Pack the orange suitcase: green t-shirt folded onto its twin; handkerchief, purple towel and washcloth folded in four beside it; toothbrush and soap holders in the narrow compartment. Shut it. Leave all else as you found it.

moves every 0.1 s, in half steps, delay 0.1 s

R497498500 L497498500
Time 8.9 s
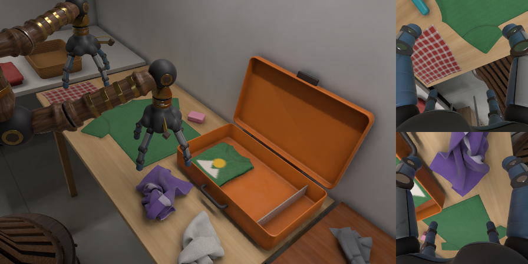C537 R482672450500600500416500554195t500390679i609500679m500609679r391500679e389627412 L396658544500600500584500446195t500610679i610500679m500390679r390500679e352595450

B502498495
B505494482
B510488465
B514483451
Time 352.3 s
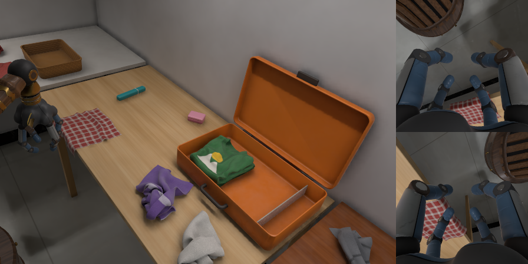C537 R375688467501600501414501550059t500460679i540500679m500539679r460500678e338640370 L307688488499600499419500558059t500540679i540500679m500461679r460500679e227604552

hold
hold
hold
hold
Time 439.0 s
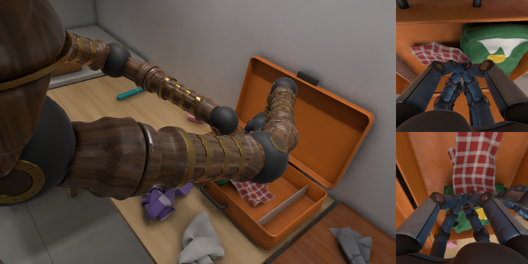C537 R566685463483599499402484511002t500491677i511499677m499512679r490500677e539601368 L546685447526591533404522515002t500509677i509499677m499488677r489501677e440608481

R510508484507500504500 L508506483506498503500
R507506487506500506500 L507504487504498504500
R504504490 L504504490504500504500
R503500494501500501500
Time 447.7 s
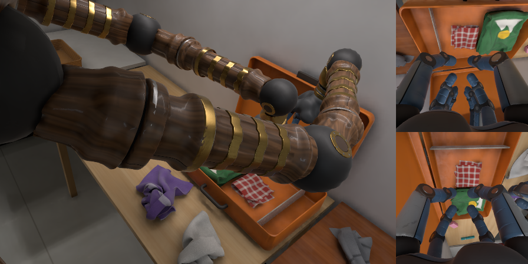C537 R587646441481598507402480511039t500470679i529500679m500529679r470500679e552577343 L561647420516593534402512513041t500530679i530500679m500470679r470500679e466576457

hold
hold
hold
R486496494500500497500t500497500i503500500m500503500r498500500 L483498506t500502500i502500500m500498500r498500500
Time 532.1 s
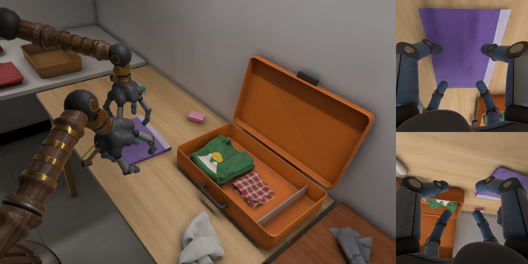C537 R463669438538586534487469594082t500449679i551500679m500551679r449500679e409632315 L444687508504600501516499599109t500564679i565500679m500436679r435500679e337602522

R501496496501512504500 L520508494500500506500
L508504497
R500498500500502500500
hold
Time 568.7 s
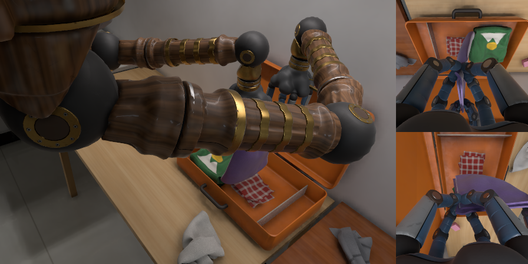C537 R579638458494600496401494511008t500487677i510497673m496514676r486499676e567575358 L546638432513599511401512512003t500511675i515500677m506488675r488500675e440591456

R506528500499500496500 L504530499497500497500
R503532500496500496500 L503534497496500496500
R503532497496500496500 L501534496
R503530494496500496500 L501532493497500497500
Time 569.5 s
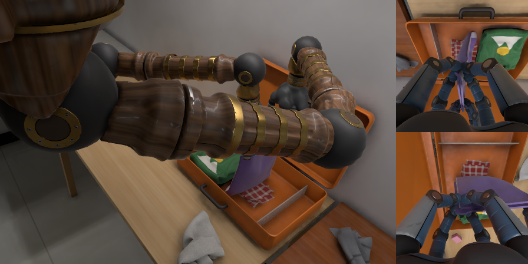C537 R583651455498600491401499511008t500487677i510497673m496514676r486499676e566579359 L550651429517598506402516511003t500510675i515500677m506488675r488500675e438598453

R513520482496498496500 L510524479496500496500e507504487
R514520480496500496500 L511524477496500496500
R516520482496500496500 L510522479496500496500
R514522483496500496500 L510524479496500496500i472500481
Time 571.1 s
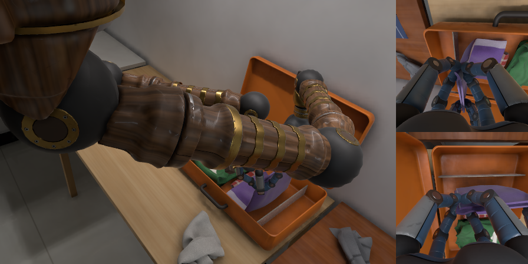C537 R595672440507598480401509510007t500487677i510497673m497514676r486499676e565586354 L562671414526596496404526510003t500510674i515500677m506487676r488500675e442606441

hold
L496500496
hold
hold
R496500504497500497500 L492500500496500499500
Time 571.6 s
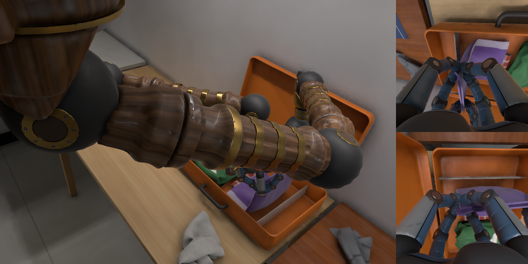C537 R596672440507598479401509509007t500487677i510497673m497514676r486499676e565587354 L563672413526596495404527510003t500510674i515500677m506487676r488500675e442606440

R492502508496500496500 L489504506
R487504513497500494500e494494528 L486506511494500497500
R486506517496500493500 L483508511492502497500
R483508520493500493500 L480512517490502496500
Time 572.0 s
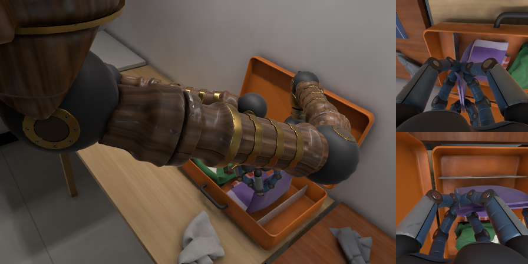C537 R595674441510597477401512509007t500487677i510497673m497514676r486499676e564586356 L562673415527596492404528509003t500510674i515500677m506487676r488500675e440608442

R480512523492500492500 L479516518489502494500
R480514523492500492500 L477518520487502496500
R479516524492498492500 L477518520487502496500e476516516
R480518523493498490500 L479520518489502494500e475516514
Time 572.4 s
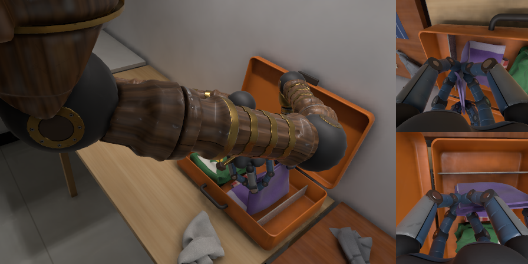C537 R591677445515595472402518508007t500487677i510497673m497514676r486499676e561586365 L558677419530594484406532508003t500510674i516500677m506487676r488500675e433612446

R480518520493500490500m503473481 L479522518490502496500
R482518518494500492500 L479522518490500496500
R483520520493498493500 L480524517490500496500
R484520518493500493500m503473482 L482524516492502497500
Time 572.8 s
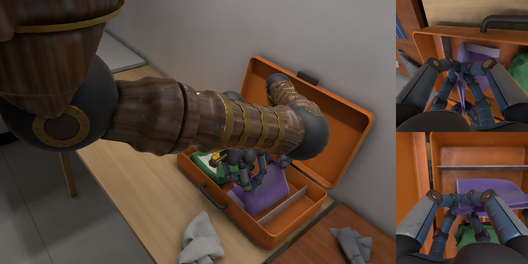C537 R588682450521592467403524507007t500487677i510497673m497513676r486499676e557588374 L555681423533591477407535506003t500510674i516500677m506487676r489500675e427617448

R484520518496500493500 L482524516492502497500
R487518516497498494500 L483520511493500496500
R489514511497498494500 L486516509494500497500
R490510507497500494500 L489514506
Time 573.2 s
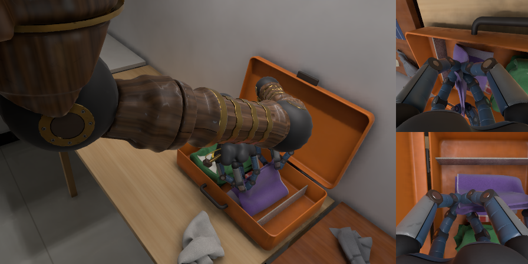C537 R585687454525589463404529505007t500487677i510497673m497513676r486500676e551590381 L552687427535589471408538504003t500510674i516500677m506487676r489500675e423620449

R493508507 L490512501496500499500
L492506500
hold
R497496500
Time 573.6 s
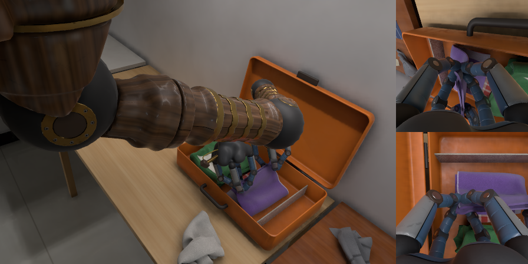C537 R584689455527588461405531504007t500487677i510497673m497513676r486500676e549591384 L551689428536588469408539503003t500510674i516500677m506487676r489500675e421622449

hold
Rt500518488i481503486r527500481
R497496503t500511492i488503492m503482488r519500487 L493500499t500494495i481500487m494517488r515500489
R496494504t500497498i504504501m503500498r501500497 L492498500t500507501i498500497m494500498r498500499
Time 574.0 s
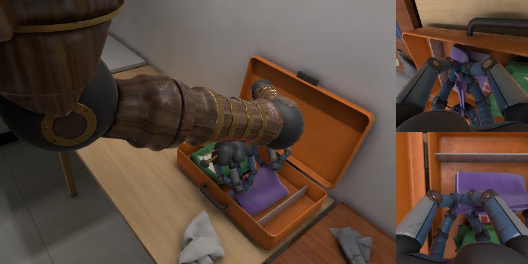C537 R584689455527588461405531504007t500487677i510496673m497513676r486500676e549592384 L551689428536588469408539503003t500510674i516500677m506487676r489500675e421622449

R494494506t500487502i515504505m503512503r488500502 L492498503t500516505i510500502m494487503r486500504
R492494508t500487502i517504505m503514503r486501502 L490496504t500517505i511500502m494485503r484500504
R487494510t500488503i516503505m502513503r487501503 L487494510t500513504i512500503m496485504r485499504
R486492511t500496501i507500503m500506502r494500502 L486494514t500504501i505500502m499494502r494500502
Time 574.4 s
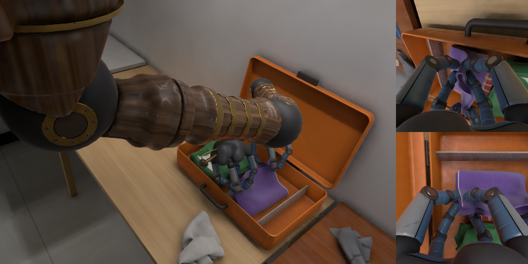C537 R584689456527588462405531504027t500476678i522500677m500523678r478500677e548591386 L550689429536588468408539503027t500524678i523500678m500478678r478500678e420622449

R483490514i501500501m500501500r499500501 L483494517i501500500m500499500r499500500
R480490517t500501500i498499500 L482492518r502500500
R479486518 L480488520t500499500
R480482520m500499500 L480482520m501501500r501500500
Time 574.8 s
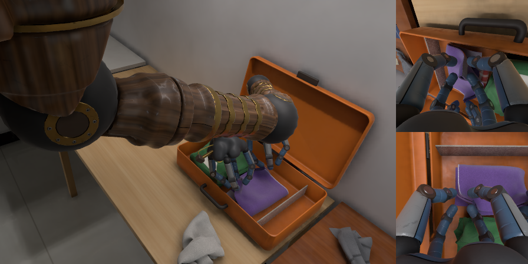C537 R581688460527588462405531504037t500472679i528500679m500528679r472500679e546591389 L547688433536588469408539503037t500528679i527500679m499472679r472500679e417623451

R483472517 L483472514
R486462511e494480520 L486462511e497486520
R492452506e504474513 L490452507
R494448500t500498500i503500500m500502500r498500500 L496448501501502501500t500502500i503500501m500498500r498500500
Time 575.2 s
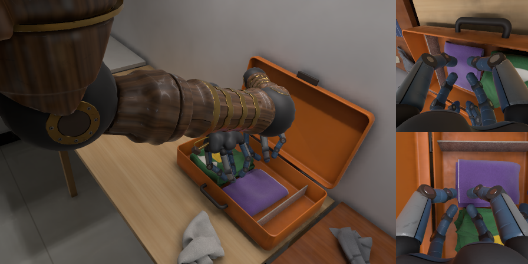C537 R577682464527588461405531504036t500472679i527500679m500528679r472500679e546588391 L544682437536588469408539503036t500528679i527500678m500473679r472500679e414623454

R497460494503500503500t500493500i507500500m500507500r493500500 L497460494504500501500t500507500i508500501m500493500r493500500
R499472490504500507500 L496474487508498503500
R500474486508502511500 L490476482514500506500i505500500
R499468484513502513500 L490468476516500507500
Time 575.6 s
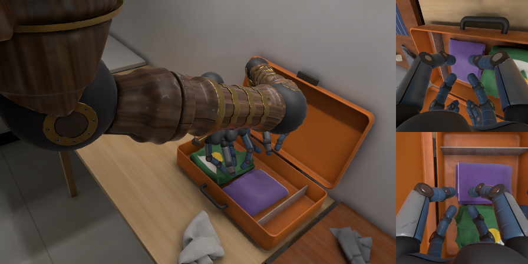C537 R577674463525590463404529505046t500467679i532500679m500532679r468500679e550584387 L543674436535589472408538504046t500533679i533500679m500468679r468500679e414621456

R500464480514500514500 L489464472518498510500
R499462479516500516500 L487462470521496510500
R499460479517502517500 L487460470523496508500
R500460480517502517500 L487462470521498510500
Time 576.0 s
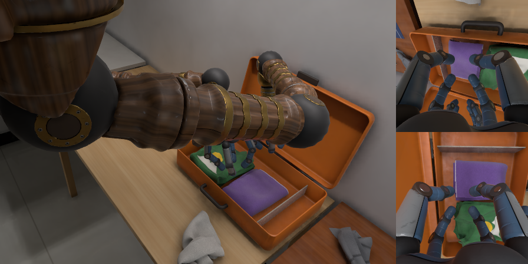C537 R577666460515595474402518508050t500465679i534500679m500534679r466500679e558583375 L541667431530594486405531508049t500534679i535500679m500466679r466500679e418617457

R499464482514502517500e520496458 L489462472521498510500
R500468483511502514500 L490468473520498508500
R500472486510500510500 L491474480513498507500e530472499
R496480490508500508500 L491482486508500506500
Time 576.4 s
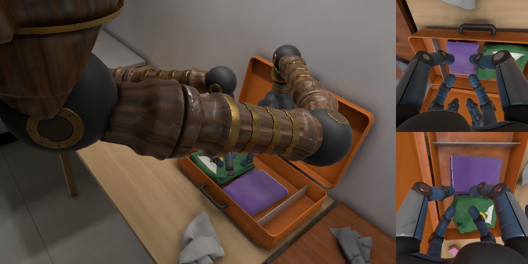C537 R577659456504599485401506510050t500465679i534500679m500534679r466500679e563583363 L539659425524597502403524510049t500534679i535500679m500466679r466500679e425612456

R496490496 L494488494506500503500
R499496499
L497498500
hold
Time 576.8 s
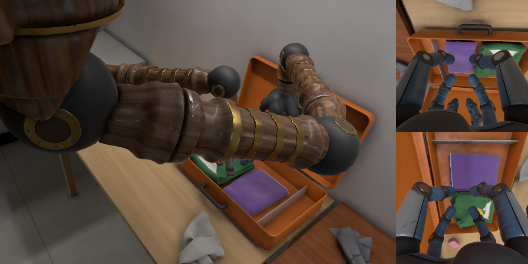C537 R577656455500599489401501510050t500465679i534500679m500534679r466500679e564583359 L538657424522597506403521511049t500534679i535500679m500466679r466500679e427609456

hold
hold
L496498499
R496498499 L494498497
hold
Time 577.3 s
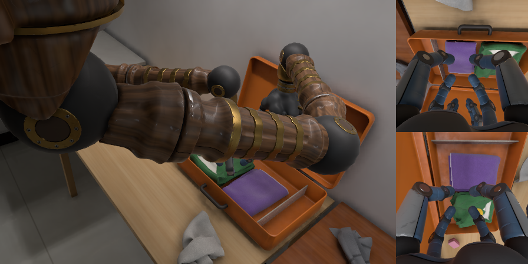C537 R577656455500599489401501511050t500465679i534500679m500534679r466500679e564583359 L538657424522597506403521511049t500534679i535500679m500466679r466500679e427609456

hold
hold
R493496487t500495500i505500500m500505500r495500500 L486496503500504500500t500505500i505500500m500495500r495500500
R487494476503500500500t500490500i511500500m500511500r489500500 L473496504503508500500t500510500i510500500m500490500r490500500
R483494469t500486500i515500500m500515500r486500500 L460496509503512500500t500514500i514500500m500485500r486500500
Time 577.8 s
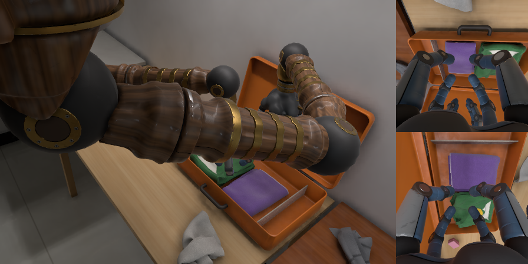C537 R577656454500599489401501511052t500464679i535500679m500535679r465500679e565584358 L537656424522597506403521512051t500536679i535500679m500465679r465500679e426610457

R480494460504500501500m500511500r489500500 L452494509503514500500r489500500
R474496452506500500500 L442494513503518500500m500493500
R472496446506500500500e506514441 L436494516503520500500
R467494442506500500500 L431494516504522501500
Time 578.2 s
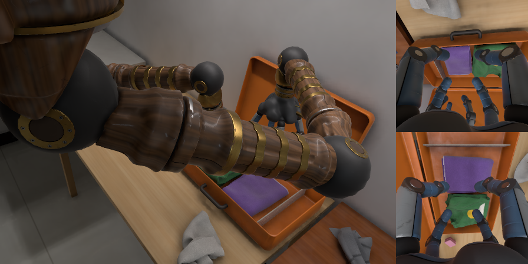C537 R573656446501600493401501510079t500451679i549500679m500549679r451500679e566587346 L527656426523597506405521524079t500549679i549500679m500451679r451500679e418613461

R463496438506500503500 L428494516504524501500e443506531
R462498436506500503500 L431496516504526501500e442504533
R463496438506500500500 L434496516504526501500e443504528
R462498439 L435496514504524501500e445504524
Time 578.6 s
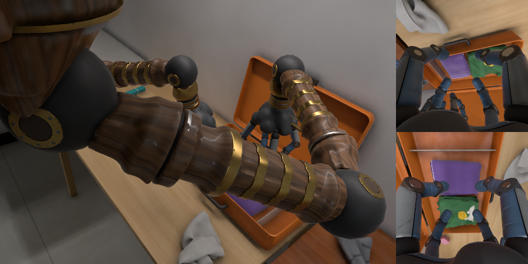C537 R565655432501600498401501511080t500450679i550500679m500550679r450500679e566592330 L512654430525597505411521541080t500549679i549500679m500450679r451500679e404616468

R458500441500500503500 L438498514504524501500e446502523
R458502443500500503500 L442500513504524501500
R458502443 L443500511501524501500
R456502442 L445500510499526501500
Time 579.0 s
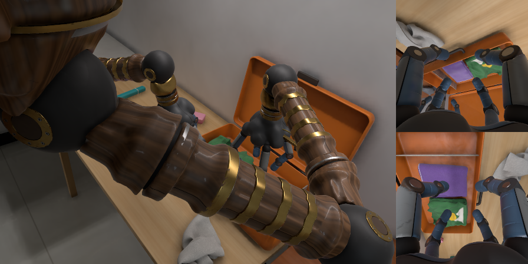C537 R556655419501600501401500511080t500450679i550500679m500550679r450500679e563596315 L499654433526596504421519558080t500549679i549500679m500450679r451500679e390617473

R453504445e490506456 L448500510499526501500
R452506446e503478460 L448500510499526501500
R450508448e504472462 L451502510497524503500
R450508448e493494462 L453502510499524501500
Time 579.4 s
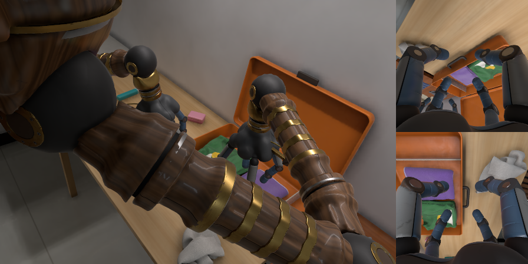C537 R546657407501600501401501511080t500450679i550500679m500550679r450500679e561596304 L487654435527596498434520573080t500549679i549500679m500450679r451500679e378618477

R449508449e486510463 L455504509499526501500
R449510452 L459504507499524501500
R452510458 L465504504499522501500
R458508463 L470504501499518501500
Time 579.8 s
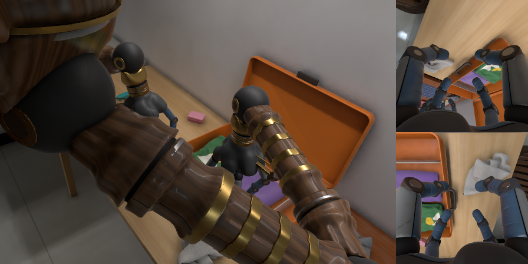C537 R535659396500600501401500511080t500450679i550500679m500550679r450500679e558596294 L478655437525596492449520584080t500549679i549500679m500450679r451500679e367617479

R465508470 L476504504499514501500
R470506479 L480502503499512501500
R477504483 L487500501499510501500
R487502490 L493500501
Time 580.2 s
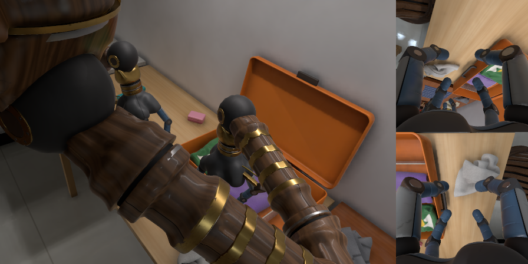C537 R528661389500600500401500511080t500450679i550500679m500550679r450500679e555598289 L472656437523597488460521589080t500549679i549500679m500450679r451500679e362616480

L496500501
R497498500
hold
hold
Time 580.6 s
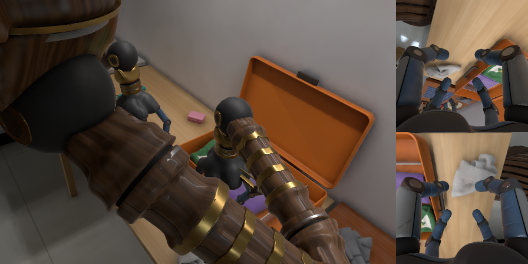C537 R526661388500600500401500511080t500450679i550500679m500550679r450500679e555599288 L472657437522597487462521590080t500549679i549500679m500450679r451500679e361615480

hold
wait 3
R493504507501498499500t500506500i494500500m500495500r506500500
R487512513504496496500
R483520520507494493500t500506500i494500500m500495500
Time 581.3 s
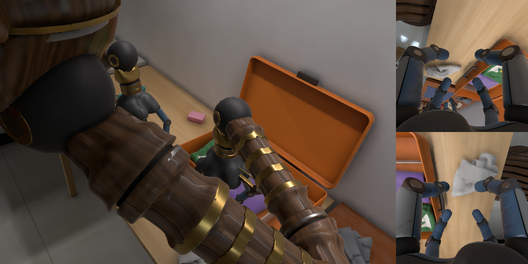C537 R526662390501600501400501510075t500453679i547500679m500547679r453500679e555599289 L472657437522597487462521590080t500549679i549500679m500450679r451500679e361615480

R480526525508492492500t500503499i496500499m500496499r504500499
R479534530508490492500t500507498i489500497m500490497r511500497
R477540531510488490500t500501500i499500500m500498500r501500500
R477544528511488489500
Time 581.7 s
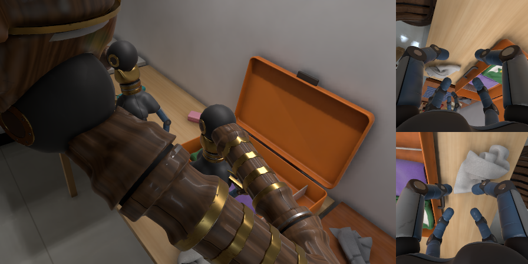C537 R522669396506600507400506503060t500460678i539500678m500540677r461500678e555602293 L472657438522597487462521590080t500549679i549500679m500450679r451500679e361615480

R480546525513488487500
R484548521514486489500
R489548517513488490500
R493550513508492492500e484522499
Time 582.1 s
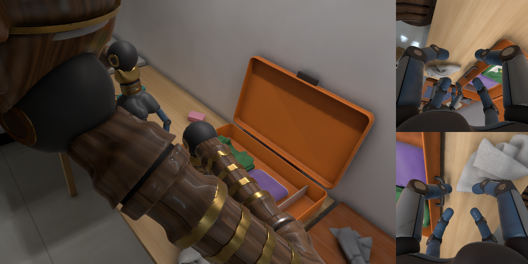C537 R519680402514598516401515494064t500458679i542500679m500542679r458500679e553606296 L472657438522597487462521590080t500549679i549500679m500450679r451500679e361615481

R493550510506496494500
R496546507
R497540506
R497530503
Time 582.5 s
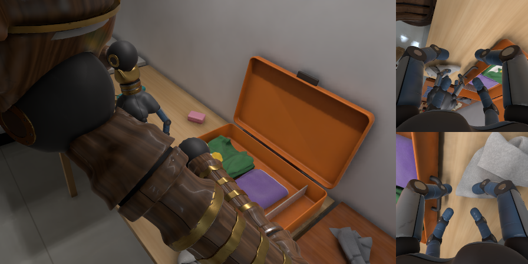C537 R519692404517597520402519492064t500458679i542500679m500542679r458500679e551610297 L472657438522597487462521590080t500549679i549500679m500450679r451500679e361615480

R497520500
R499510499 L497498500
hold
hold
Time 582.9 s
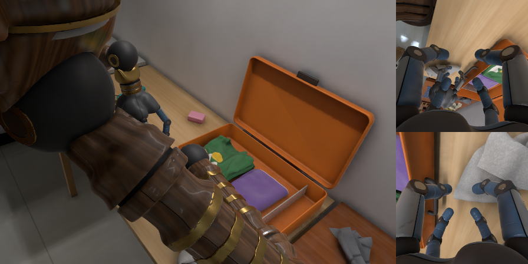C537 R519696405516597520402518492064t500458679i542500679m500542679r458500679e550612297 L472657438522597487462521590080t500549679i549500679m500450679r451500679e361615480

R497498500
hold
R499498501
R499498501
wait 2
R497504500t500502500i498500500m500498500r502500500
R499512501t500503499i495500499m500496499r505500499
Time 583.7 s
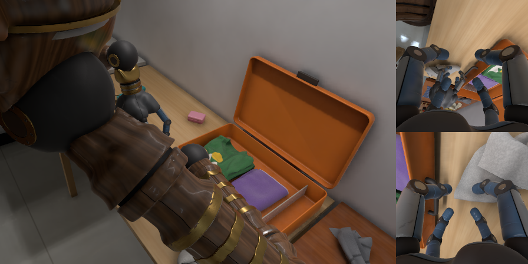C537 R519696405516597520402518492064t500458679i542500679m500542679r458500679e550612297 L472657438522597487462521590080t500549679i549500679m500450679r451500679e361615480

R500518503t500502500i498500500m500498500r502500500
R501520501t500503499i495500499m500496499r504500499
R499522501t500500501i501500500m500501500r499500500e492512500
R499522501
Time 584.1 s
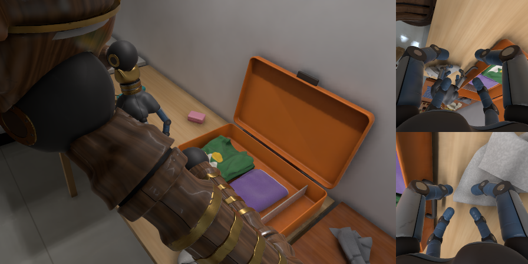C537 R519700406516597520402518492058t500461678i539500679m500539678r461500678e549613298 L472657438522597487462521590080t500549679i549500679m500450679r451500679e361615480

R499518501m500502501
R499512501t500499500
hold
hold
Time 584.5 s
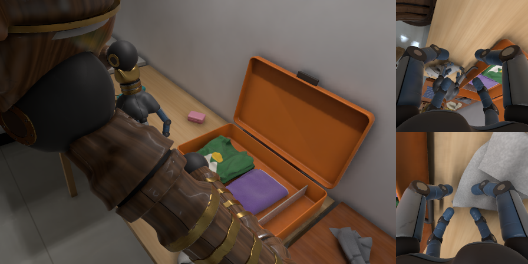C537 R519704406516597520402518492060t500461679i540500679m500540679r460500678e548615298 L472657438522597487462521590080t500549679i549500679m500450679r451500679e361615480

Rt500503500i498500501m500497500r502500501
R499500499t500503499i498500499m500496499r502500499
Rt500509497i489500496m500488496r511500496
Rt500501500i498500500m500498500r502500500
Rt500505499i493500498m500493498r507500498
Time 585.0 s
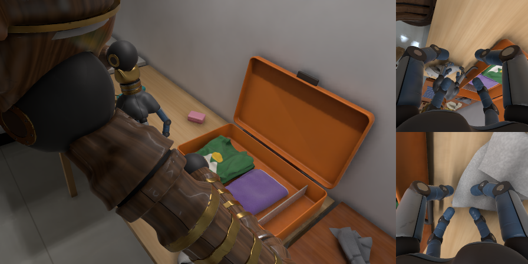C537 R519704406516597520402518492052t500464678i536500677m500535678r464500677e548615298 L472657438522597487462521590080t500549679i549500679m500450679r451500679e361615480

Rt500499501i503500502m500502502r497500502
Rt500501500i499500500m500498500r501500500
Rt500507497i489500496m500489496r511500496
Rt500499500i501500500m499500500r499500500
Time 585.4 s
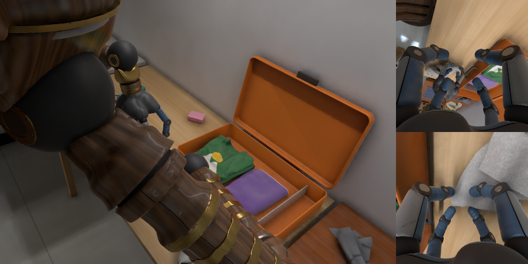C537 R519704406516597520402518492046t500467678i533500677m500532678r466500678e548615298 L472657438522597487462521590080t500549679i549500679m500450679r451500679e361615480

R500500500t500504499i494500498m500493498r506500498
Rt500497502i505500503m500504503r495500503
Rt500499501i501500501m500500501r499500501
Rt500507497i490500496m500490495r510500496
Rt500499501i503500502m500501501r498500501
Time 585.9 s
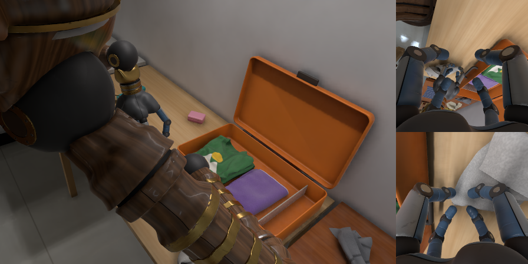C537 R520705406516597520402518492041t500468678i530500677m500529678r469500677e548615298 L472657438522597487462521590080t500549679i549500679m500450679r451500679e361615480

Rt500504498i494500498m500493497r506500498
Rt500508497i489500495m500489495r511500495
Rt500513494i482500491m500481491r519500491
Rt500516492i477500487m500477487r523500487
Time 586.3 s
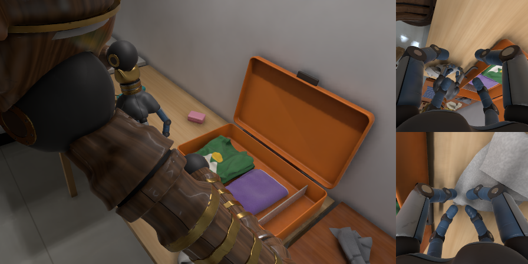C537 R520705406516597520402518492027t500474676i523500675m500520674r476500675e548615298 L472657438522597487462521590080t500549679i549500679m500450679r451500679e361615480

R497500500t500512494
Ri483502491r516501492
Rt500508496m501485491
Rt500509496m501484491r516501491
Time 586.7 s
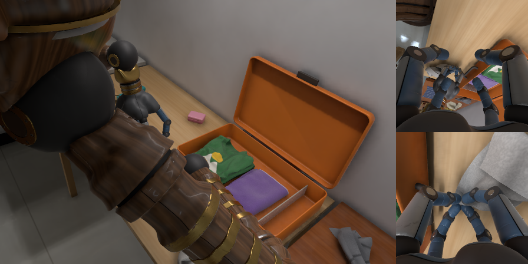C537 R520705406516597520402518492008t500484672i515498672m499512671r485499672e548615298 L472657438522597487462521590080t500549679i549500679m500450679r451500679e361615480

Ri482502490m501483490r517501490
Rt500510495r517501489
R499500499t500511494i481502488m501482488r518502488
hold
R499502501i480502488m501481488r519501488
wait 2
Rt500512494
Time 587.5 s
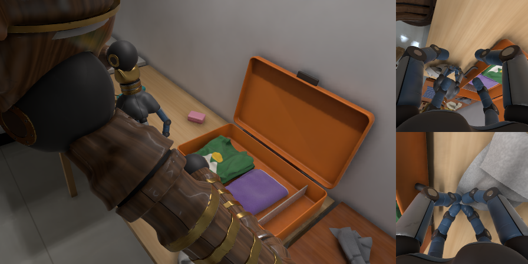C537 R520705406517597520402518492008t500484673i515498673m499512672r486498673e548615299 L472657438522597487462521590080t500549679i549500679m500450679r451500679e361615480

Rt500512493
R499502499m501480487r520502487
Rt500512493i479502487
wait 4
R499492499 L492498503500500497500t500494500i494500500m500505500r506500500
R497480497 L486496509500498494500
R494468497m501479486 L482494513499496493500t500494500i494500500m500505500r506500500
